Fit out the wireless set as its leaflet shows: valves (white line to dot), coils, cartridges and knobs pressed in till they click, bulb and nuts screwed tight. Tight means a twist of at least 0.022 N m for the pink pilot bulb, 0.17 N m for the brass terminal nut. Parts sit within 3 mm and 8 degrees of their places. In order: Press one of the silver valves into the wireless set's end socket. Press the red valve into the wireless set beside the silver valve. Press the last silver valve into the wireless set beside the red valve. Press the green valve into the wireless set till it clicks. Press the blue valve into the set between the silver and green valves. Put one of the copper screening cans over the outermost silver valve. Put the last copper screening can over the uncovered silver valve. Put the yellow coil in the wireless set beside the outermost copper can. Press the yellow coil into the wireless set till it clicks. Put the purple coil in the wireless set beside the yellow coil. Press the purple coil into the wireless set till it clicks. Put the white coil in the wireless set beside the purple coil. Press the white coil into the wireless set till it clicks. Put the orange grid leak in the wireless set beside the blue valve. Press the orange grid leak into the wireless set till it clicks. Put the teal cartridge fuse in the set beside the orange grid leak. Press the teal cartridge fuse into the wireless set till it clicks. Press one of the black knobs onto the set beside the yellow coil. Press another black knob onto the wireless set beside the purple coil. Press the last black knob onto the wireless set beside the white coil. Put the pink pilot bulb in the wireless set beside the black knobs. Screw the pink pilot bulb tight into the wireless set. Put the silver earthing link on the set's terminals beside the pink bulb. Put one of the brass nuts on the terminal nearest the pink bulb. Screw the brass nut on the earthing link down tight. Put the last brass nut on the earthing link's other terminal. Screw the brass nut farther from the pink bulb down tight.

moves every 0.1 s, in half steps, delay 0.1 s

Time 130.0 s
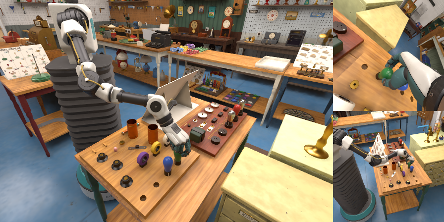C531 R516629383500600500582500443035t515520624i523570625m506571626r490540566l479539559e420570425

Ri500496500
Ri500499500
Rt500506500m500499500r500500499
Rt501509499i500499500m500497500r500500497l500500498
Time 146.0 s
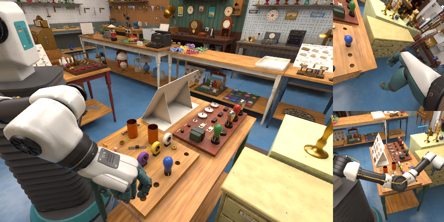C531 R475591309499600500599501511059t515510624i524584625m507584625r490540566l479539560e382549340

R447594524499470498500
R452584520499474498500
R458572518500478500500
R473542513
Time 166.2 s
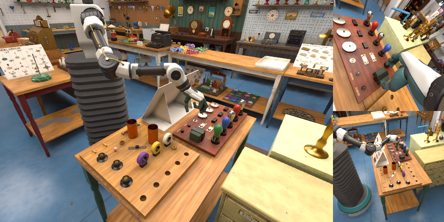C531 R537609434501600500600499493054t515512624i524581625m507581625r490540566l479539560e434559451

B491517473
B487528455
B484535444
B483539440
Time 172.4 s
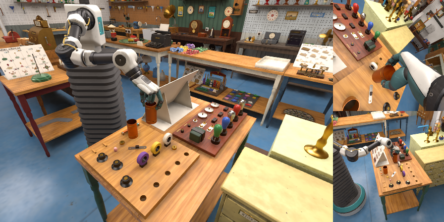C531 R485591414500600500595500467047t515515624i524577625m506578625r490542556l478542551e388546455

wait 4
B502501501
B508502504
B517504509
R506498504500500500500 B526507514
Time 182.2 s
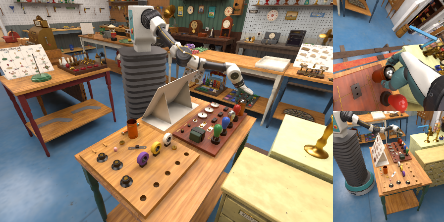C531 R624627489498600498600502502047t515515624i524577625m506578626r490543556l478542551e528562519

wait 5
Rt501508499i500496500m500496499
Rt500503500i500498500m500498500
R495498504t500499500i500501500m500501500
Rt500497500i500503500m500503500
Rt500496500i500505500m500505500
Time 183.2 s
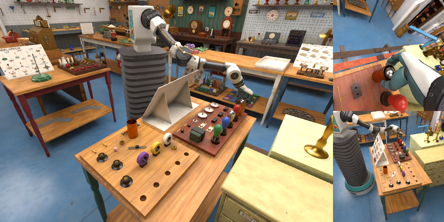C531 R624627490498600498600502502050t515514624i524578625m506579626r490543556l478542551e528562519

Rt500489500i500512500m500512500r500500503l500500502
R496496501t500491500r500498506l501498505
Rm500506499r500499504l500499503
Rr501497504l501498504
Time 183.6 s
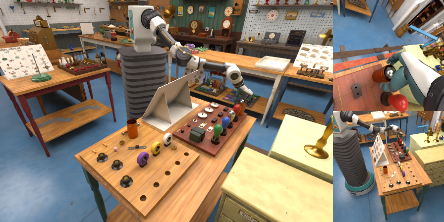C531 R624627489498600498600502502071t515504624i524589625m506591626r490542561l478540555e528562519

Rr500498504l501499504
Rl501499503
Rr500500502l500500502
R497494503r500501501
hold
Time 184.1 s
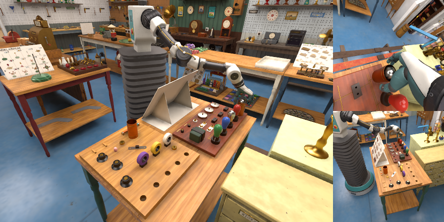C531 R624627489498600498600502502072t515503624i524590625m506591625r490540565l478539559e528562519

R497490503r500500501
R497474503
R494454502
R494438500
R492432501
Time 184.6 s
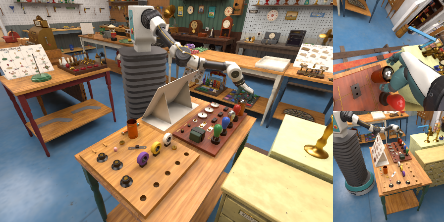C531 R624623490498600497600502502072t515503624i524590625m506591625r490540566l478539559e526561517

R489434497502500499500
R486442496
R489462497502500499500
R494482502
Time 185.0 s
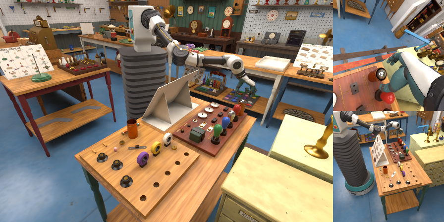C531 R623611489499600498600501502072t515503624i524590625m506591625r490540566l478539559e521557509

R497494503
hold
hold
hold
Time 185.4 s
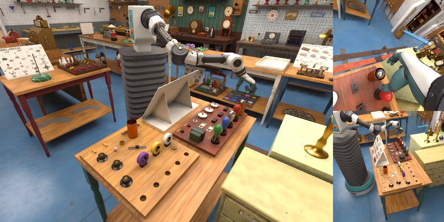C531 R622609489499600498600501502072t515503624i524590625m506591625r490540566l478539559e520556507

hold
B496502492
B489506477
B482511460
B476515447
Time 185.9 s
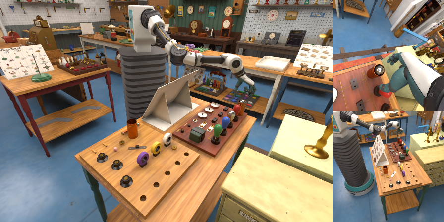C531 R618610484498600499600502499072t515503624i524590625m506591625r490540566l478539559e515556506

B472517439
B470518435
B470518435
B474516443
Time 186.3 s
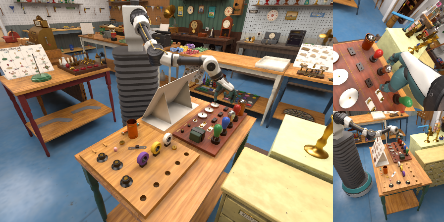C531 R578609461499600499598501481072t515503624i524590625m506591625r490540566l478539559e482556500

B480513454
B486509469
B493504485
B495501489
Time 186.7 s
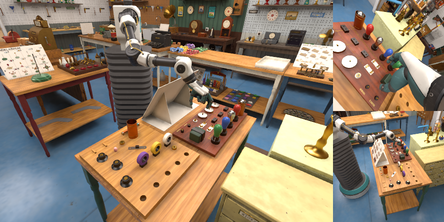C531 R545608449499600499594501467072t515503624i524590625m506591625r490540566l478539559e457556501

B489501478
B479504462
B471506448
B466507438
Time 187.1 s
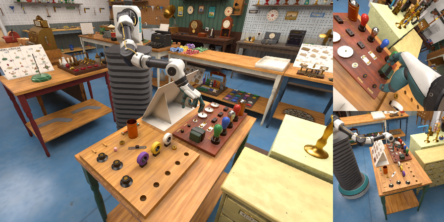C531 R531611441498600499592502461072t515503624i524590625m506591625r490540566l478539559e443556501

B465507435
B466507438
B471506446
B478505458
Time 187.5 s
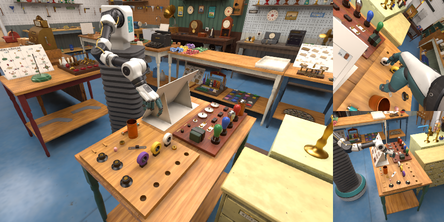C531 R478609431499600499583501444072t515503624i524590625m506591625r490540566l478539559e406556505

B487503474
hold
hold
R504512499500500500500 B500500500
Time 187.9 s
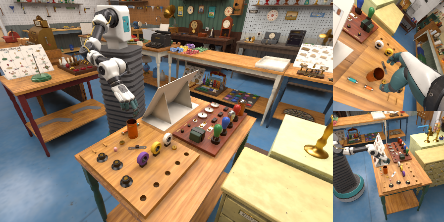C531 R456609430499600499578501437072t515503624i524590625m506591625r490540566l478539559e391556509

R499522503
R493522504501500497500
R496516506
R499508504
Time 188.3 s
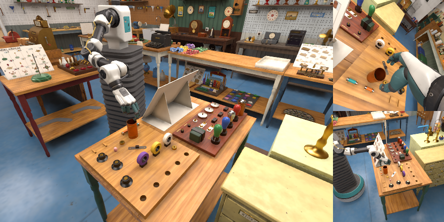C531 R456613429499600500578501437072t515503624i524590625m506591625r490540566l478539559e392557510

hold
hold
hold
hold
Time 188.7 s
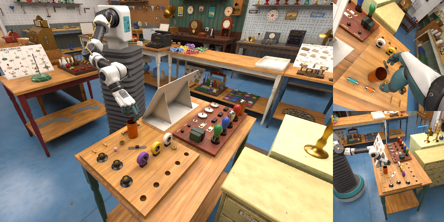C531 R456615429500600500578501437072t515503624i524590625m506591625r490540566l478539559e393558510

hold
R504522507
R509550509497502499500
R508560510
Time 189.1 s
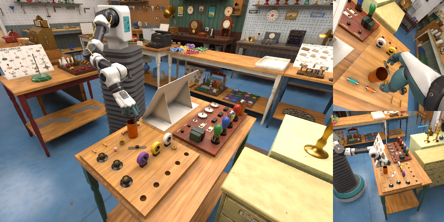C531 R457618429500600500577500437072t515503624i524590625m506591625r490540566l478539559e394559510

R504546507
R499524504500500500500
hold
hold
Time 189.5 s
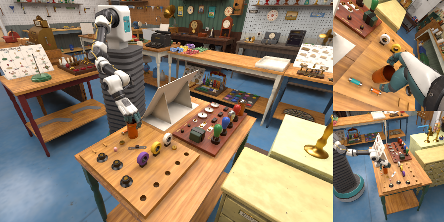C531 R458627430500600500577500436072t515503624i524590625m506591625r490540566l478539559e399563513

hold
Rt500506500i500494500m500495500
hold
Rt500506500i500494500m500495500
Rt500505500i500494500m500495500
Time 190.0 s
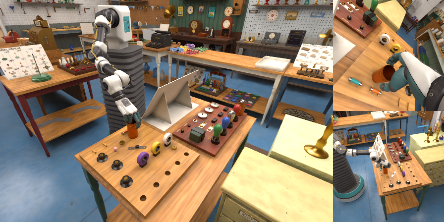C531 R458626430500600500577500436064t515507624i524585625m506587625r490540566l478539559e399563513

Rt500505500i500494500m500495500
Rt500504500i500495500m500495500
Rt500504500i500495500m500495500
Rt500504500i500495500m500495500
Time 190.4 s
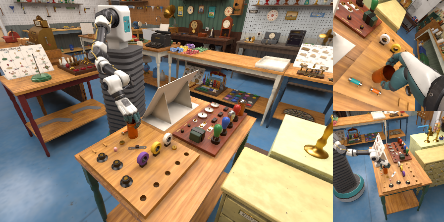C531 R458626430500600500577500436052t515513624i524578625m506581625r490540566l478539559e399563513

Rt500499500i499500500m500495500
Rt500501500i499500500m500500501
Rt500507500i499498500m500499500r500500499
Rt501512499i500495500m500497499r500500497l501500497
